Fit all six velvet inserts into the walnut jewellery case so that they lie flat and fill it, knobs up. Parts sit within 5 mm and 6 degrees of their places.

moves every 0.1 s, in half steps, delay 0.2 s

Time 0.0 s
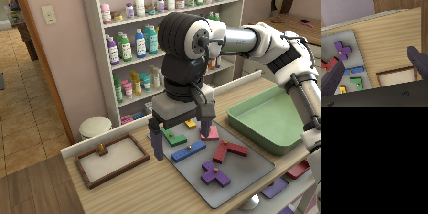C535 R508589340500600500415500447110e577561392

hold
B501503500
B503509500
B506518500
B510527500
B512534500
B514538500
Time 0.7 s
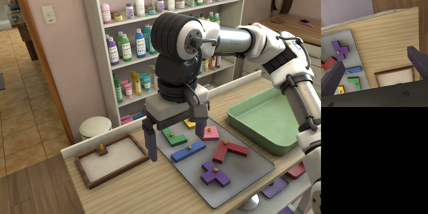C535 R502589339499600500416500447110e571561390

B514540500
B514539500
B512535500
B510529500
B508521500
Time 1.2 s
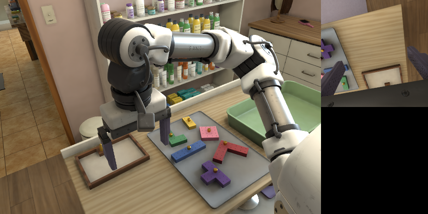C535 R480589334500600500416500446110e551561386

B505512500
hold
hold
hold
hold
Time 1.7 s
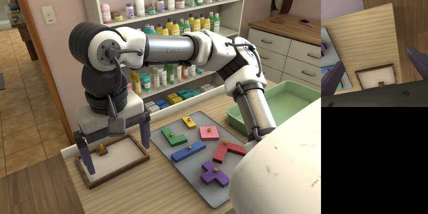C535 R476589334500600500416500447110e545561385

hold
hold
hold
R513508519500508500491
R527518540500516500482
R547528568500526500500
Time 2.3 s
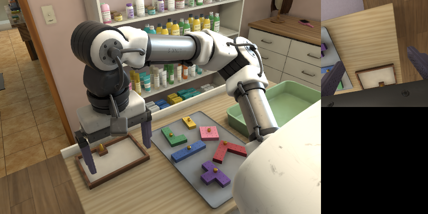C535 R477590336500600500414500449108e546561385

R560536585500534500482
R569542597500538500500e627522495
R573546602500540500491e634514482
R573544604500540500500e624520477
R571546603500540500491e615514466
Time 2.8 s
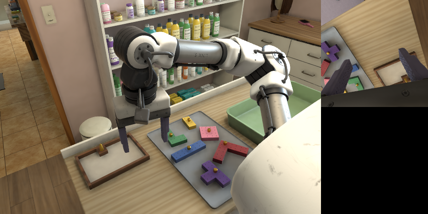C535 R493600358499600500403499477073e572568386

R571548603500540498500e603508460
R573548602500540498491e589516462
R571548601500540500500
R571550603502540500491
R571552601502538500500e557518468
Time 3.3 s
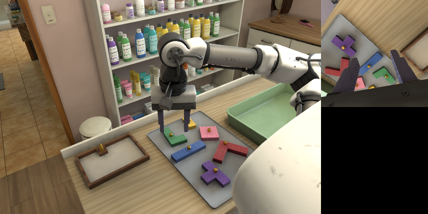C535 R508611381500600499400500508055e597573378

R569552599502538498491e549496464
R569554599500538498500e538498471
R569556599500540500491
R569560599502538500500
R567562599502538500500
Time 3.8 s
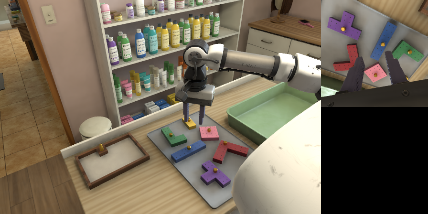C535 R525624407500600499409500541028e608577372

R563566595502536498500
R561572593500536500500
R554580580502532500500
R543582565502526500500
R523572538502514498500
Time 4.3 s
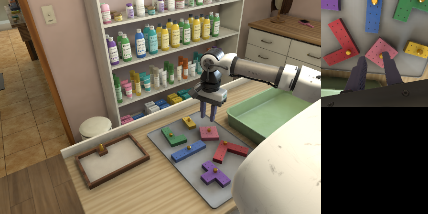C535 R541641430499600499425500567028e611586372

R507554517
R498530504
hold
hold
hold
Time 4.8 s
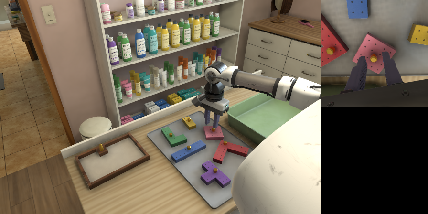C535 R544653435500600500430500571028e611592373

R520508505500498502500
R539516509500496502500
R539526509500496500500
R520530503
R504534502
R500532500
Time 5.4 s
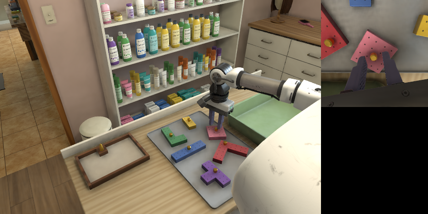C535 R550656437500600500428500569028e613594371

R500520500
hold
R500500500
R500500500500500500472
hold
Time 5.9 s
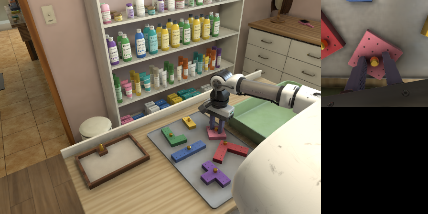C535 R550661437500600500428500569028e613596371

hold
hold
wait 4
R500476500
R498450500
R492428497
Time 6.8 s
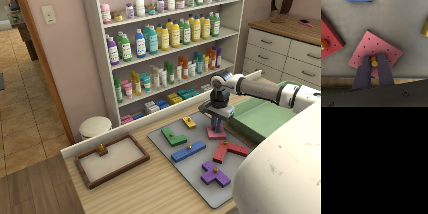C535 R550661437500600500428500569013e613596371

R480424493500498500500
R449434480500494500500
R416450468500490500500
R391470456500488500500
R381482453500486500500
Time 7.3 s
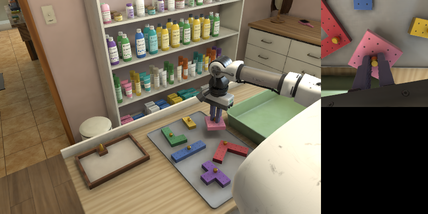C535 R544645434500600500426499568013e610587373

R375490451500482500500
R375492451500480500500
R375496451500480500500
R375498451498480502500
R375500451498480502500
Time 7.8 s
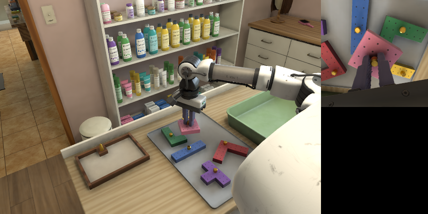C535 R514641422500600501417500556013e594584383

R375500451500480502500
R375500451500480500500
R375500449500480500500
R377500449500480500500
R377500451502480502500
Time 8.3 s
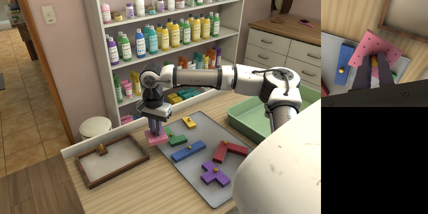C535 R483641409500600500409500541013e570584391

R377502451500482502500
R375506451500484500500
R379512451500484500500
R387518456502486500500
R414532466500490502500
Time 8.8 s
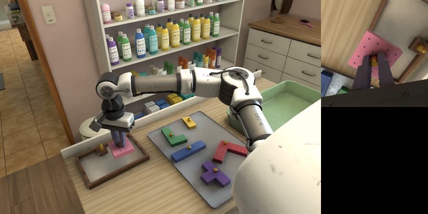C535 R453642396501600500404501527013e540585392

R443542478
R475548490500498502500
R490544497
R500528500
hold
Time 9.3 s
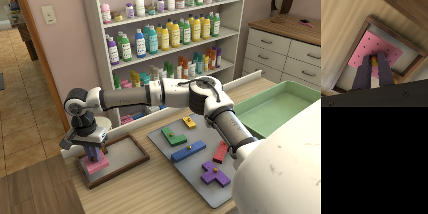C535 R437651389500600500402500521013e528590390

hold
R500500502
hold
R500504500
R498508500
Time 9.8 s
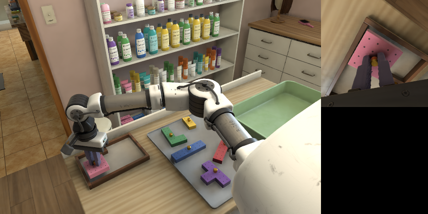C535 R437654389500600500402500520013e528591391

R498514500502498500500
R498518502
R500520498
R498522496
R498520494
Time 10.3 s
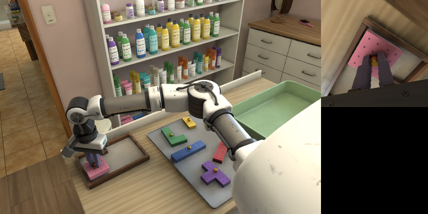C535 R436657389500600500402500520013e527592391

R498520496
R500514498
hold
hold
R500502500500500500515
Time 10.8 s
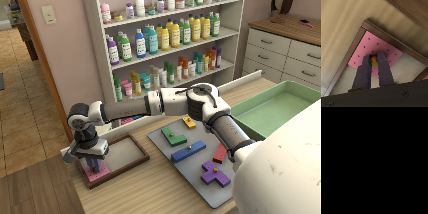C535 R436661388500600501402500520013e527594391

hold
hold
hold
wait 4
R500474500
R502450502
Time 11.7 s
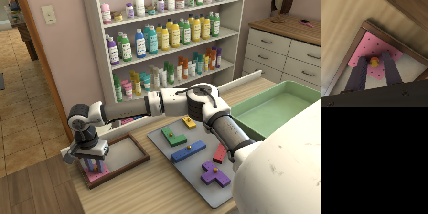C535 R436661388500600500402500520028e527594391

R513438509500502500500
R531446520500504500500
R559458542500508500500
R586472560498510500500
R605484576498514500500
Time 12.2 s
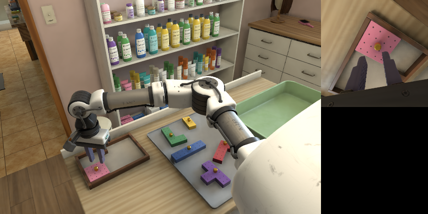C535 R444648394500600501403499523028e533588392

R609490578500514500500e600502509
R611494578500516498500
R611498578500518498500
R611500578500520500500
R611500578500520500500
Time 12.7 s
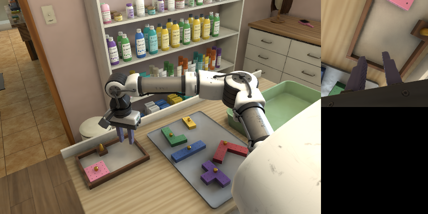C535 R468646412500600500406500535028e558587394

R611500578500520500500
R611502578500518498500
R611502578500518500500
R611502578500518500500
R610502580500518500500
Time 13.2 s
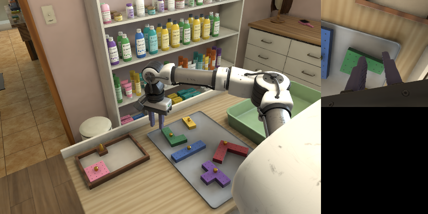C535 R495647432500600500413500550028e577588391

R609506578500516498500
R601512572500514498500
R590518563500512500500
R561526543
R532532524
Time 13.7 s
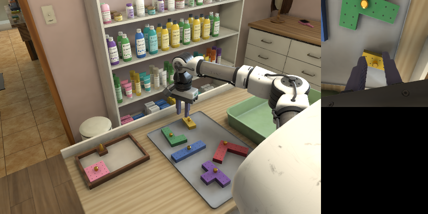C535 R523649452500600500421500561028e586590388

R509524509
hold
hold
hold
R496510502
R494522502
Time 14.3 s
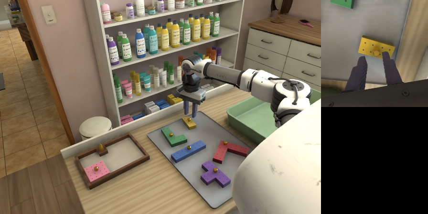C535 R525653454500600500421500561028e587592388

R494530502
R496528502
R498526502
R500524500
R500518500
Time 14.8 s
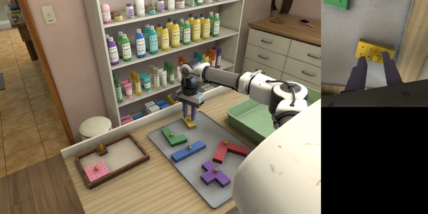C535 R524659455500600500421500561028e586595388

hold
hold
R500498500500502500472
hold
hold
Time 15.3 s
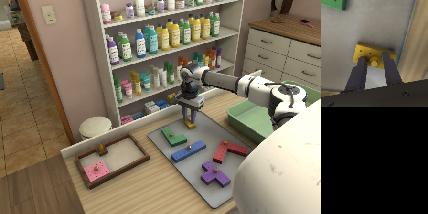C535 R524661455500600500421500561028e586597388

hold
hold
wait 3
R500476500
R500450500
R492426495
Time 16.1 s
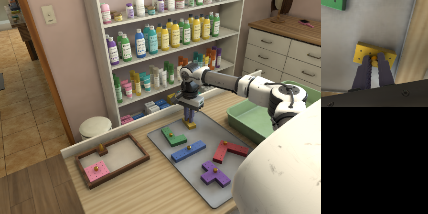C535 R524661455500600500422500562013e586596388

R479424490500504500500
R446434476500514500500
R414450464500526500500
R389470452500536498500
R382480447500544500500
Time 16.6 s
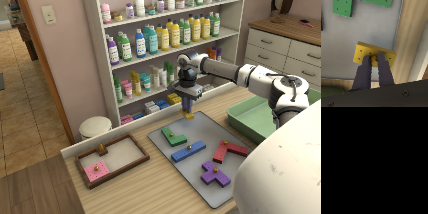C535 R517645451499600500426499567013e582587389

R376490443500548500500
R376494445500552500500
R374498445500554500500
R376500445500556502500
R378500445500558502500
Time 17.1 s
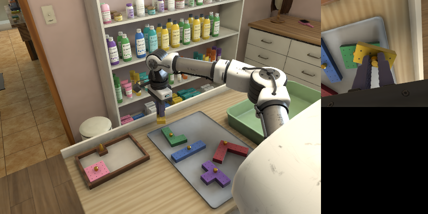C535 R487641437500600500457500590013e564584392

R378500445500558500500
R376500445500558500500
R374500445502556500500
R376504445502552500500
R378506445500548500500
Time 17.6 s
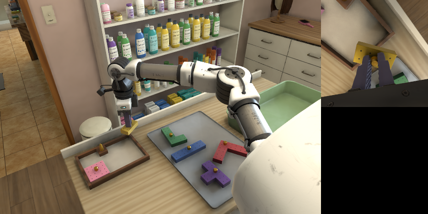C535 R457641423500600500506500600013e540583392

R382512445500542502500
R391520450502536502500
R418534464502526500500
R449548478500516500500
R477554492
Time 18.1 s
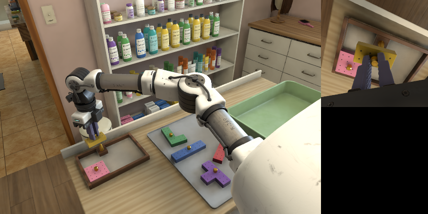C535 R428644409500600500541500591013e514586385

R492548497
R500530500
hold
hold
hold
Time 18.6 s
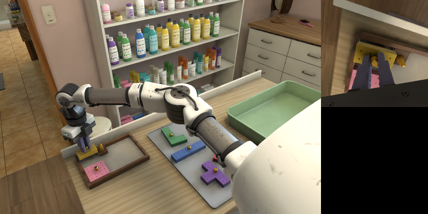C535 R424654407500600500545500589013e512591384

hold
R502502500
R502504502
R502512502
R500518500
R500522500
R498522502
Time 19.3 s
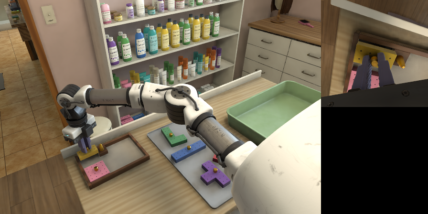C535 R424656407500600500545500589013e512592384

R498520502
R500516500
R500510500
hold
hold
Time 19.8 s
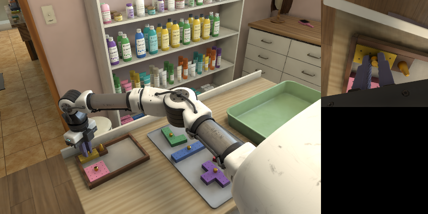C535 R424661408500600500545500589013e511594384

R500502500500500500515
hold
hold
hold
hold
hold
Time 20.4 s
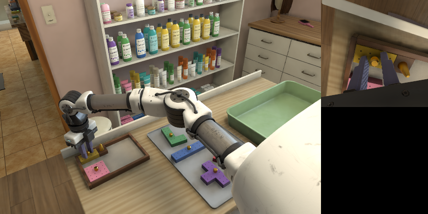C535 R424661408500600500545500589028e511594384

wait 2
R500476500
R504452500
R516438501
R538444501
R572458501
R606472502
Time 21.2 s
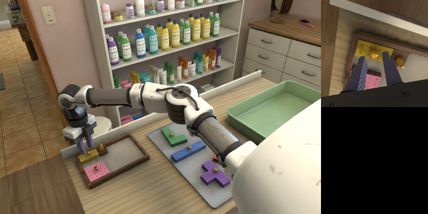C535 R426652408499600500545500589028e515588386

R626484503
R634490502498502500500
R634494502
R636498502e632490504
R636500502e629496495
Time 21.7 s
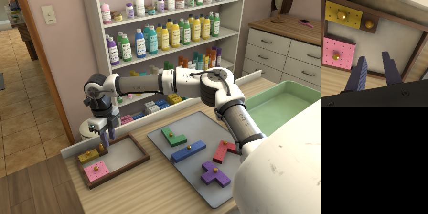C535 R453647409499600501546500589028e547581392

R636502502500502498500
R636500502
R636502502
R636504502
R634508502
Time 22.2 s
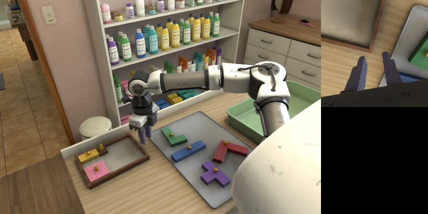C535 R487647410500600501547499588028e579579388

R626512501
R610518502498502500500
R574526501
R540532501
R514524499
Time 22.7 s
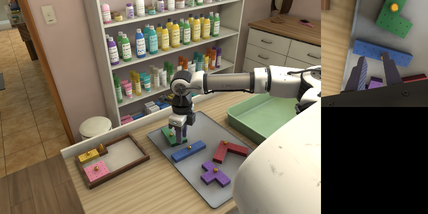C535 R517649411499600500548500588028e603580377

R504510500
hold
hold
hold
R498512502
R496522502
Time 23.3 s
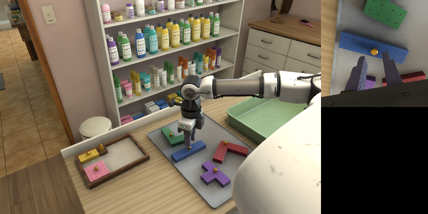C535 R520653411499600500548500588028e604582376

R496530502
R496528500
R498528500
R500526500
R500516500
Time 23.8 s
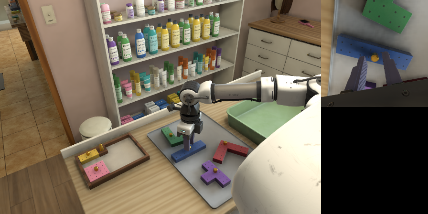C535 R519659411500600500548500588028e603585378

hold
R500500500
R500500500500500498472
hold
hold
hold
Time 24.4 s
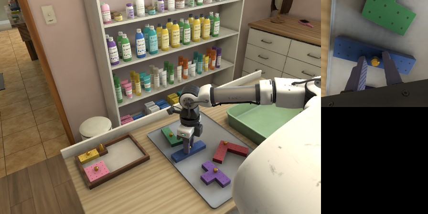C535 R519662411500600500548500588028e603586378

hold
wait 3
R500476500
R500450500
R492428499
R478424498
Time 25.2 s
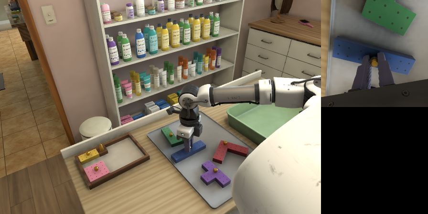C535 R519659411500600500548500588013e603583378

R442434498
R406450495
R378470493500498500500
R368482492
R366490492500498500500
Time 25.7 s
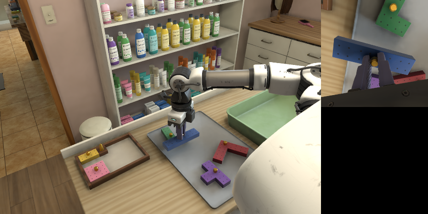C535 R503643410501600500548500588013e589576383

R364494494
R364498494500498502500
R364502492
R364504492502498500500
R366508492502498500500
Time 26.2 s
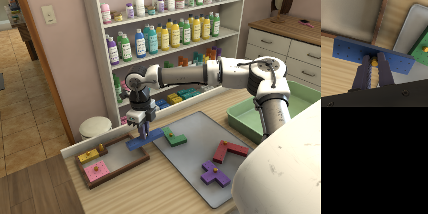C535 R473641408501600499546500589013e559577391

R370512494
R380520495
R410536497
R444550498
R478554500
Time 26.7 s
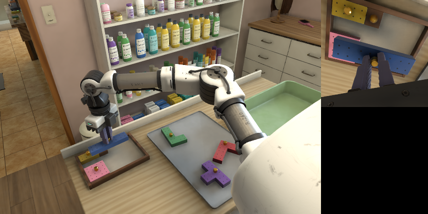C535 R441644405501600500546500589013e528583389

R494548502
R500530502
hold
R500500500500498500500
hold
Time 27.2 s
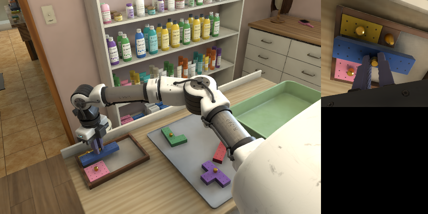C535 R436655405500600500546500589013e525588389

hold
hold
R502500500
R502504500
R502510500
R500516500
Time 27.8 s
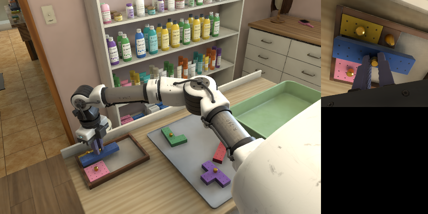C535 R436655405500600500545500589013e525588389

R498520500
R498522500
R498520500
R500516500
R500510500
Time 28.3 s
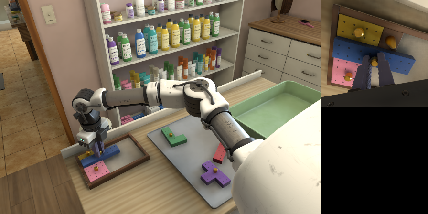C535 R436660405501600500545500589013e525590389

hold
hold
R500502500500502500515
hold
hold
hold
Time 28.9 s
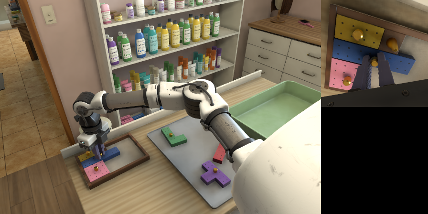C535 R436661405500600500545500589013e525591390

hold
hold
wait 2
R500476500
R502452500
R514438501
